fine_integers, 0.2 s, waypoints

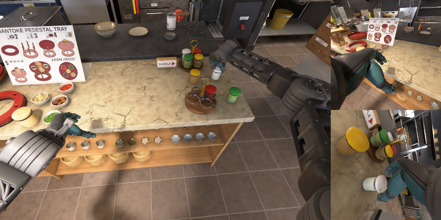R 581 -775 85, -15 -50 -85, 96 -28 0, 72, tips 15 3 125, 24 91 126, 6 91 125, -10 41 66. L 619 -25 173, 12 -51 -85, -99 -15 -5, 84, tips 15 3 125, 23 -96 125, 7 -96 125, -10 -40 66. Head -41 52. Camera 217 -50 626, 47 -41 -78, -66 -75 0
58082,-77509,8462,21983,16482,-6164,7249,1522,318,12464,2359,9056,12559,585,9078,12516,-1003,4053,6618,61869,-2471,17322,20738,-18131,6345,8392,1487,281,12454,2332,-9580,12510,663,-9641,12499,-1016,-4038,6598,-7193,8999

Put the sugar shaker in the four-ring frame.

58096,-77504,7362,21962,16467,-6138,7324,1537,267,12460,2354,9112,12556,585,9103,12517,-1002,4054,6631,61887,-2449,17333,20737,-18127,6348,8409,1469,311,12462,2327,-9584,12507,655,-9599,12504,-1015,-4037,6562,-7189,8999
